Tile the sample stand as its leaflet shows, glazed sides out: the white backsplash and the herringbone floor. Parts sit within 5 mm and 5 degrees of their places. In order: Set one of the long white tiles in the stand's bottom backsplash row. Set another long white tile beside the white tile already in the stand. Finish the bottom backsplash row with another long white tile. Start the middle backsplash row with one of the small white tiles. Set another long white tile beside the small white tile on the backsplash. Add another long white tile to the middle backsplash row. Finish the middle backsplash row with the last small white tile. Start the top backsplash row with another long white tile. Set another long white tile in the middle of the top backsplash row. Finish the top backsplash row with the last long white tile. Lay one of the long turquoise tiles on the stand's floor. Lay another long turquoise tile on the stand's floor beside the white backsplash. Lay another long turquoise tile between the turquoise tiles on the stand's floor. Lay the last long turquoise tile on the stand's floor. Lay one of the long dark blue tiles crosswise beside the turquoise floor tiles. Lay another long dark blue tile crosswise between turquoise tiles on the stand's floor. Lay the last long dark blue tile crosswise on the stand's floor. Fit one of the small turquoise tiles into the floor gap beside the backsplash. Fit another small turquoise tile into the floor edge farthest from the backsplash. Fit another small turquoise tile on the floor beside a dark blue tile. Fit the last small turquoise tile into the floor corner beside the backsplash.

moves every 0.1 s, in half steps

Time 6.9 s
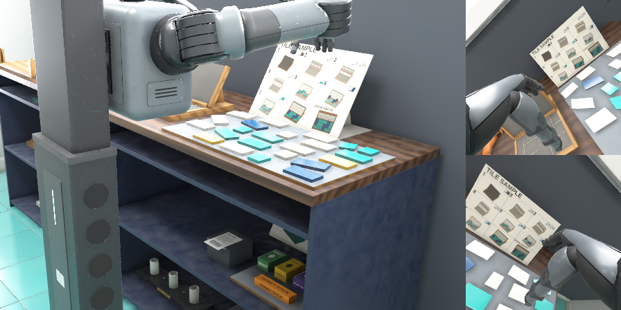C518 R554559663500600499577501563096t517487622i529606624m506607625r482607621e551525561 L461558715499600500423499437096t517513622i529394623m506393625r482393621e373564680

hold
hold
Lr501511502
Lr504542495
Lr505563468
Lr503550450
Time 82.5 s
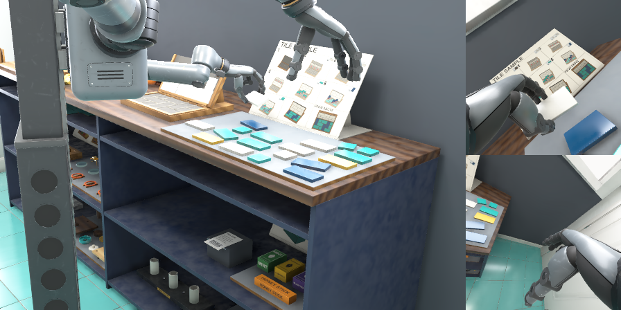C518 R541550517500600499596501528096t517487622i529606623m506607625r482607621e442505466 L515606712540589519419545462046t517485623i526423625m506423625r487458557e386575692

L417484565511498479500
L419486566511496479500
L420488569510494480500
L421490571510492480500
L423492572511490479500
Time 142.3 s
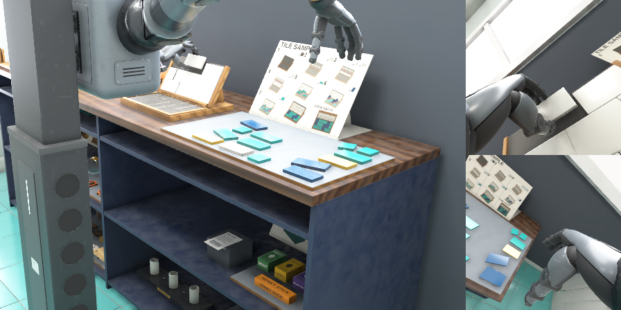C518 R555550574500600499577501564096t517487622i529606623m506607625r482607621e485505488 L459590787565551556461586467046t516487624i526425625m506425625r487458557e367584682

hold
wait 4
L501498498
hold
hold
hold
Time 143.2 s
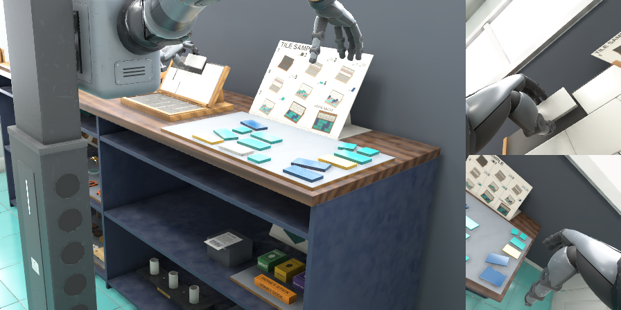C518 R555550574500600499577501564096t517487622i529606623m506607625r482607621e485505488 L459590787565551557461586467046t516487624i526425625m506425625r487458557e367584682

L506502502498502499500
L511504505
L514504508499502497500
L512508507t500491499i500504499m500504499r500499500
L507504503t500497500i500501500m500501500r500499500
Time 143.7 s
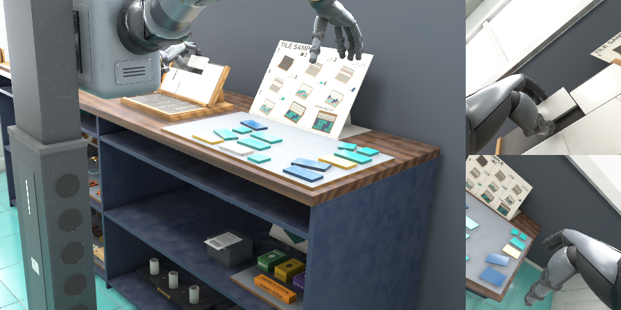C518 R555550574500600499577501564096t517487622i529606623m506607625r482607621e485505488 L462591789566551555462586466046t516487624i526425625m506425625r486457557e370583684

Lt500501500i500499500m500499500r500501500
Lt500501500i500498500r500501500
Lt500501500i500498500m500498500
Lt500502500i500497500m500497500
Lt501503500i500497500m500496500
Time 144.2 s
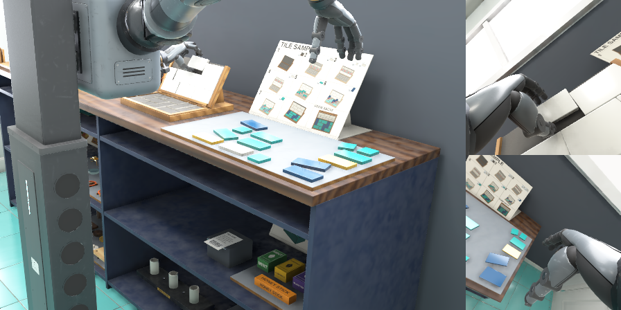C518 R555550574500600499577501564096t517487622i529606623m506607625r482607621e485505488 L462591789566551555462586466053t516491624i526421625m506422625r487458557e370583684

Li500497500
L500500500t501502500
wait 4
L500502500
hold
hold
L503502497
L506502492
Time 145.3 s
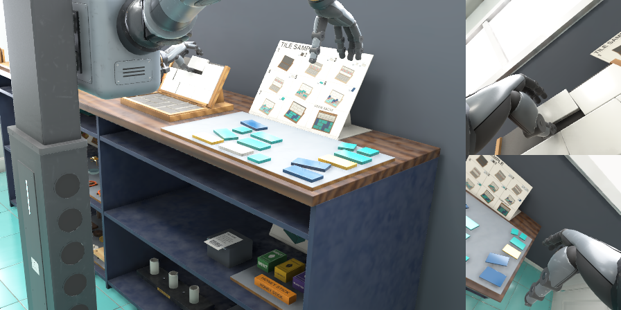C518 R555550574500600499577501564096t517487622i529606623m506607625r482607621e485505488 L463591788566551555462586466056t516491624i527419625m506419625r487458557e370584684

L507500488
L505498487
L501496487
L495492485t501502500
L485486479
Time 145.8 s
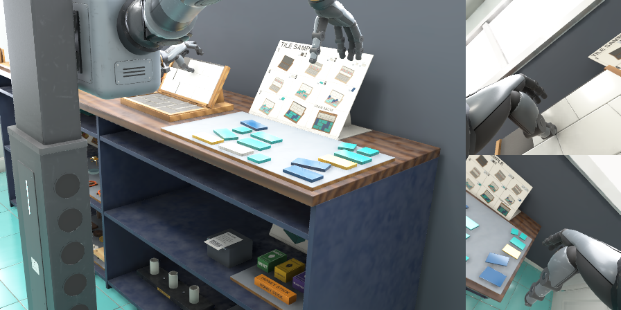C518 R555550574500600499577501564096t517487622i529606623m506607625r482607621e485505488 L463590784566551555462586466057t517493624i527419625m506419625r487458557e369586681

L478484469499502502500i500497500m500497500r500501502
L489488443496506505500t500497500r500501505
L503498419494512510500m500498500r500501507
L517506410489516517500
L526512409485520522500t500498500r500500504
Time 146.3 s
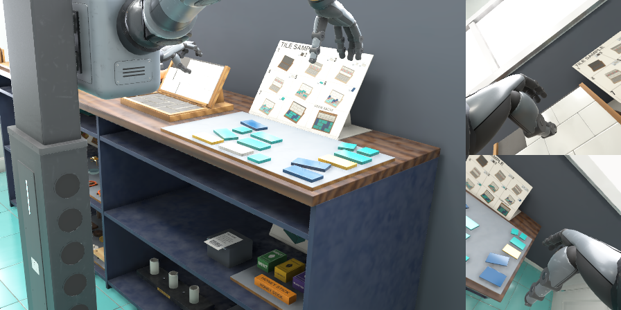C518 R555550574500600499577501564096t517487622i529606623m506607625r482607621e485505488 L463589765565561545450579465058t517491624i527417625m506417625r487460564e358585674

L530516411484520524500r500500503
L532516407483520525500
L532516407482516527500
L533518403484512528500
L536518402486508529500
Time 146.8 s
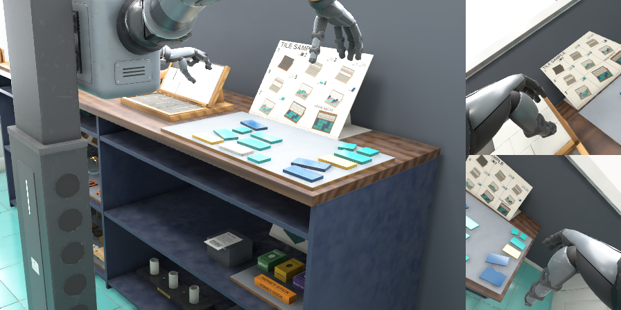C518 R555550574500600499577501564096t517487622i529606623m506607625r482607621e485505488 L471595739552581526428558462057t517490624i527416625m506417625r487460566e349577677

L536516402486504529500
L534516406484500528500e521506513
L532518405484496528500e533512515
L533518403484492528500
L535518404484490528500
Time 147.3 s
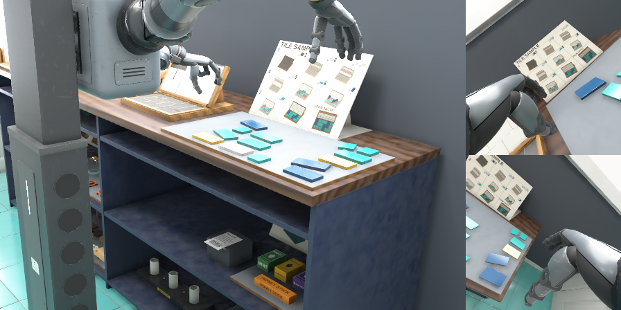C518 R555550574500600499577501564096t517487622i529606623m506607625r482607621e485505488 L478600715531594516418534454057t517490624i527416625m506417625r487460566e357580680

L535518404484486528500
L533518408484484528500
L532518411483480525500
L532518411484478524500
L531520409486482518500
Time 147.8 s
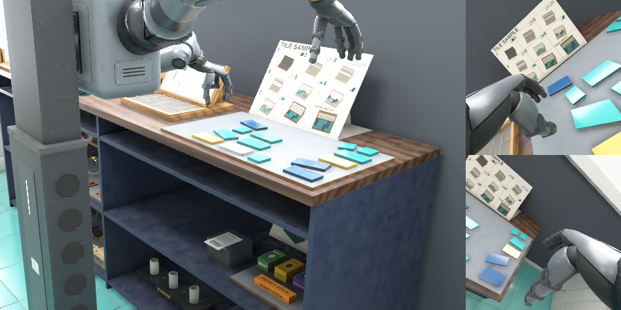C518 R555550574500600499577501564096t517487622i529606623m506607625r482607621e485505488 L488605687504600503423505436057t517490624i527416625m506417625r487460566e380589681

L530520404490486513500
L529520402
L529518404
L529520404499500502500i500501500e549514470
L529522402e551512469
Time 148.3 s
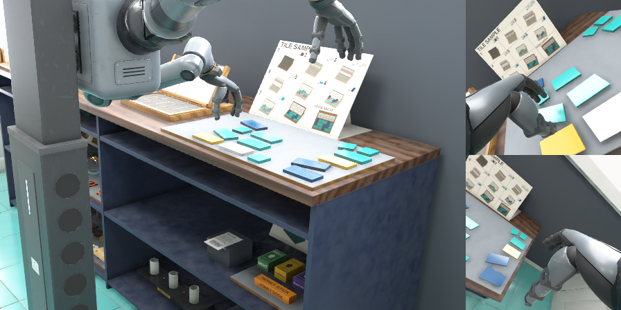C518 R555550574500600499577501564096t517487622i529606623m506607625r482607621e485505488 L496611660499600500426499432056t517490624i527417625m506417625r487460566e397595673

L531520403
L530520404
L530522406498500499500
L525528413
L518530436
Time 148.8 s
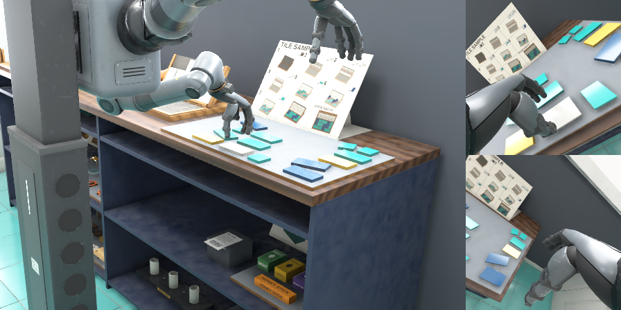C518 R555550574500600499577501564096t517487622i529606623m506607625r482607621e485505488 L503618635499600500427499432056t517490624i527417625m506417625r487460566e410598661

L510528465
L503520486
L501510498
hold
hold
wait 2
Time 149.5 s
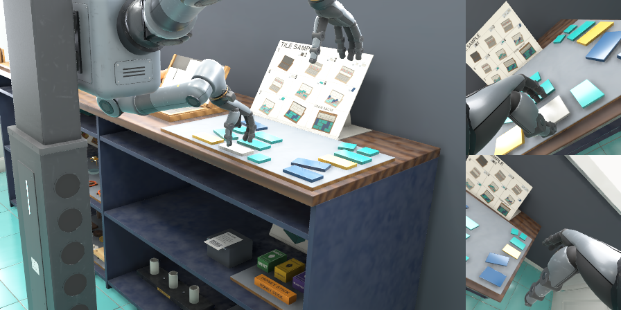C518 R555550574500600499577501564096t517487622i529606623m506607625r482607621e485505488 L504621632499600499426499432056t517490624i527417625m506417625r487460566e411599658

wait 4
L498498499
hold
hold
hold
L499514502e499498508
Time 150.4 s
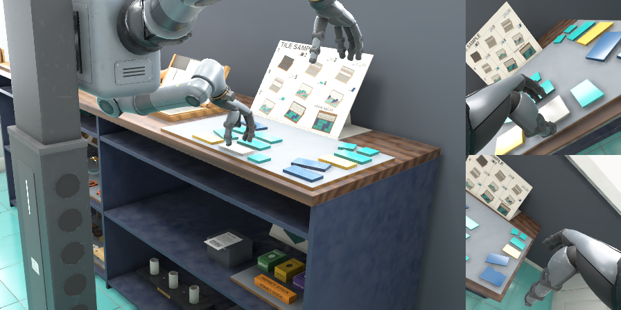C518 R555550574500600499577501564096t517487622i529606623m506607625r482607621e485505488 L504621632499600499426499432056t517490624i527417625m506417625r487460566e411599658

L501526503
L501528503
L499524502
L497516501
hold
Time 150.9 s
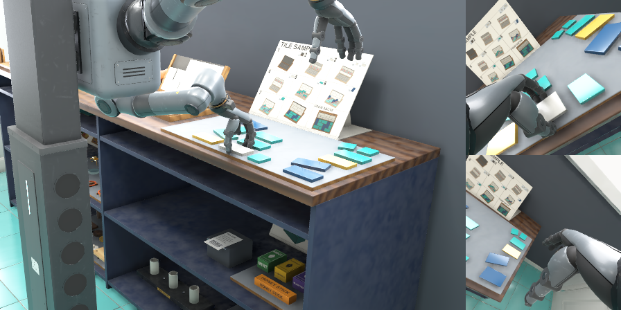C518 R555550574500600499577501564096t517487622i529606623m506607625r482607621e485505488 L504627632500600500426499432056t517490624i527417625m506417625r487460566e409599659

hold
Lt500498500i500502500m500503500
Lt500492500i499508500m500508500
Lt500489500i499511500m500512500
Lt500489500i499512500m500512500
Lt500499499i500501499m500500499
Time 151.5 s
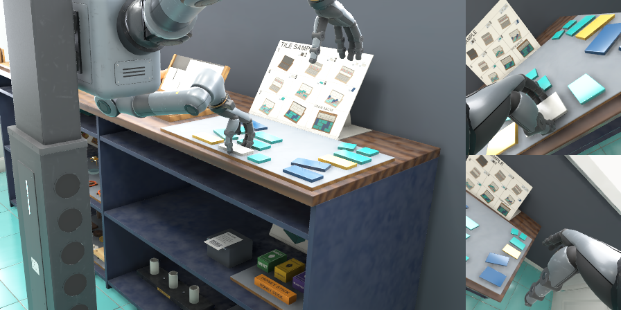C518 R555550574500600499577501564096t517487622i529606623m506607625r482607621e485505488 L504627632500600500426500432046t517486624i526423626m506423625r487460566e409599660

Lt500493499i500500499m500501499r500500499
Lt501488498i500502499m500502499r500500497
Lm500504499
Lt501488499i500506500m500506499r500500497
Lt501489499r500500497
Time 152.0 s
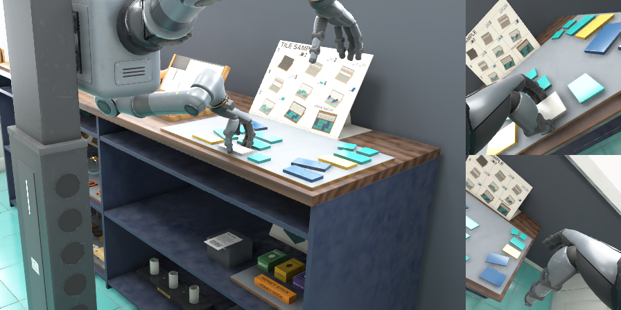C518 R555550574500600499577501564096t517487622i529606623m506607625r482607621e485505488 L504627632500600500426500432046t517484623i526422625m506422624r487460563e409599660

Lr500500497
Lr500500497
hold
Lr500499497
L500492500
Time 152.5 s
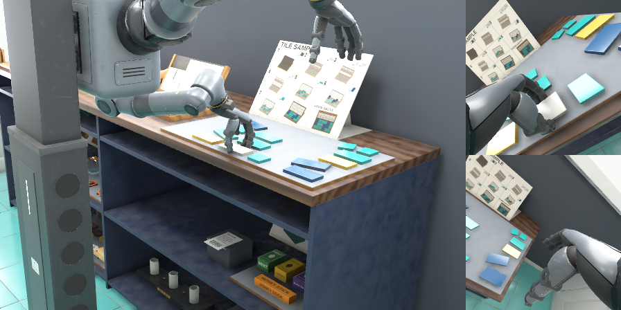C518 R555550574500600499577501564096t517487622i529606623m506607625r482607621e485505488 L504627632500600500426500432046t517485624i526423625m506423625r487459558e409599660

L499472502
L493452523r500499499
L480446554502500501500
L469454580e467490543
L462466597e452488549
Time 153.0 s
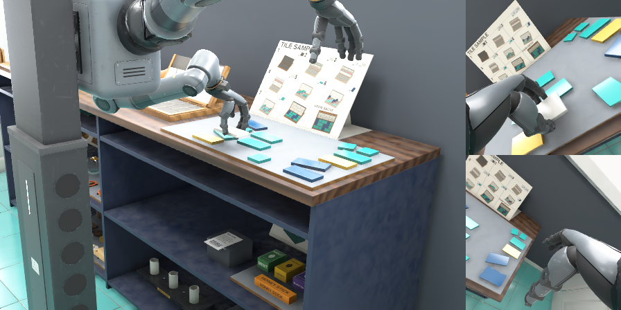C518 R555550574500600499577501564096t517487622i529606623m506607625r482607621e485505488 L499615645499600500426500432046t517485624i526423625m506423625r487458557e406598665

L460476603e442486547
L463478601e441484543
L464480600e441482539
L464480600e440480536
L460480603503500497500e437476533
